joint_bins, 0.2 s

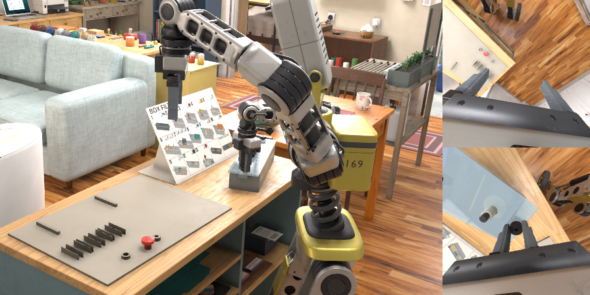R joints 120 129 -126 138 -112 95 161, 187 -413 98, 1 0 -100, -54 84 -1, 24. L joints 154 36 -122 78 -45 111 -144, 391 242 511, 0 0 -100, 0 100 0, 110. Torso joints 450. Base. Camera 303 1457 878, -1 -94 -35, -100 0 5

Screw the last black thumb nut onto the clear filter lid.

128 128 128 128 128 128 128 82 128 128 128 128 128 128 128 255 128 128 128 128
